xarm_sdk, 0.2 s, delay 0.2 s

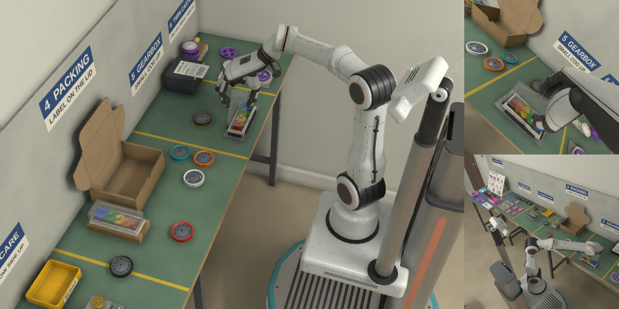R 526 -236 87, 4 2 -100, 97 22 4, 52, tips 21 30 176, 34 103 178, 9 103 178, -14 60 80, -31 60 72. Base. Camera 43 1178 1380, 23 -65 -72, -94 -33 -1
arm.set_servo_cartesian([525.7, -236.0, 87.1, 177.6, -0.5, 102.9])
arm.set_gripper_position(326)
arm.move_thumb(21.3, 29.6, 176.4)
arm.move_index(34.0, 102.9, 178.0)
arm.move_middle(8.9, 103.4, 177.7)
arm.move_ring(-14.3, 60.0, 79.7)
arm.move_little(-31.2, 59.8, 71.9)
base.move(0.0, 0.0, 0.0)

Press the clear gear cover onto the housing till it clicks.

arm.set_servo_cartesian([510.7, -247.4, 86.2, 177.9, -0.4, 89.7])
arm.set_gripper_position(233)
arm.move_thumb(23.4, 53.1, 171.6)
arm.move_index(32.7, 90.9, 175.7)
arm.move_middle(9.0, 91.6, 174.4)
arm.move_ring(-14.6, 60.3, 79.5)
arm.move_little(-30.4, 59.3, 72.5)
base.move(-0.1, 0.1, 0.0)
